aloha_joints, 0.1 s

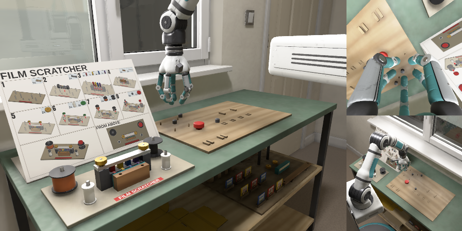R joints -30 42 100 1 39 8, 533 276 890, -1 0 -100, 93 36 -1, 41, tips 0 -29 147, 27 -9 147, 17 23 146, -17 23 147, -27 -9 147. Torso joints 734. Base. Camera -280 626 1103, 88 -37 -29, -39 -92 -2
[-0.522, 0.736, 1.738, 0.015, 0.674, 0.147, 0.26, 0.000, -0.029, 0.147, 0.027, -0.009, 0.147, 0.017, 0.023, 0.146, -0.017, 0.023, 0.147, -0.027, -0.009, 0.147, 0.734, 0.000, 0.000, 0.000]

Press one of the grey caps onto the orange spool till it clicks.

[-0.455, 0.844, 1.598, -0.002, 0.700, 0.058, 0.26, 0.000, -0.029, 0.147, 0.027, -0.009, 0.147, 0.017, 0.024, 0.147, -0.017, 0.023, 0.147, -0.027, -0.009, 0.147, 0.734, 0.000, 0.000, 0.000]
